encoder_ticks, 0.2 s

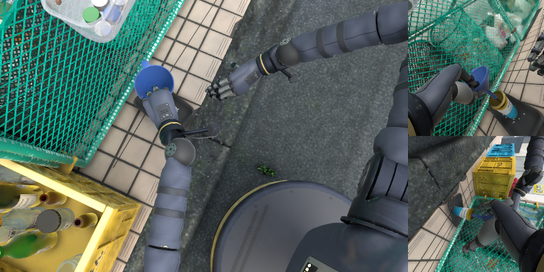R joints -19 94 -27 104 21 21 -19, 448 -420 198, 76 -9 -65, 8 100 -4, 96, tips 15 -11 123, 21 104 125, 4 105 125, -13 105 122, -28 103 103. L joints 60 -10 -86 64 5 -36 59, 577 -280 241, 39 -29 -87, -61 63 -48, 1, tips 15 -35 124, 21 -51 126, 4 -52 123, -13 -51 122, -28 -51 109. Torso joints 187. Camera 359 -84 1058, 8 -17 -98, -91 -41 0
1835,3114,1736,3233,2291,2284,1829,96,15,-11,123,21,104,125,4,105,125,-13,105,122,-28,103,103,2735,1930,1064,2773,2103,1633,2723,1,15,-35,124,21,-51,126,4,-52,123,-13,-51,122,-28,-51,109,187

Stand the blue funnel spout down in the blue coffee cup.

1835,3114,1736,3233,2291,2284,1829,96,15,-10,123,21,104,125,4,105,125,-12,105,122,-28,103,103,2693,1919,1067,2730,2047,1668,2739,0,15,-49,119,21,-50,125,4,-52,123,-13,-49,121,-28,-51,109,187
